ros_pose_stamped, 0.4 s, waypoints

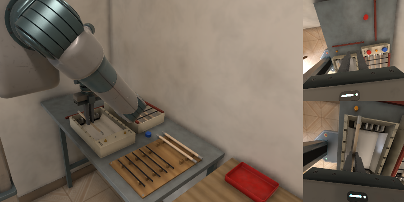R 346 194 74, -1 0 -100, 100 0 -1, 11. L 478 419 220, 0 0 -100, 100 1 0, 25. Base. Camera -103 -767 725, 60 66 -45, 76 -65 5
right_pose: {position: {x: 0.3457, y: 0.1936, z: 0.0739}, orientation: {x: -0.706, y: -0.708, z: 0.002, w: 0.002}}
right_gripper: {position: 0.0111}
left_pose: {position: {x: 0.4779, y: 0.4186, z: 0.2200}, orientation: {x: 0.705, y: 0.709, z: 0.000, w: 0.003}}
left_gripper: {position: 0.0253}
base: {forward: 0.0000, left: 0.0000, turn_left: 0.000}

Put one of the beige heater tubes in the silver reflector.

right_pose: {position: {x: 0.3448, y: 0.1933, z: 0.0665}, orientation: {x: -0.706, y: -0.708, z: 0.002, w: 0.002}}
right_gripper: {position: 0.0090}
left_pose: {position: {x: 0.4778, y: 0.4187, z: 0.2200}, orientation: {x: 0.705, y: 0.709, z: 0.000, w: 0.003}}
base: {forward: 0.0000, left: 0.0001, turn_left: 0.000}
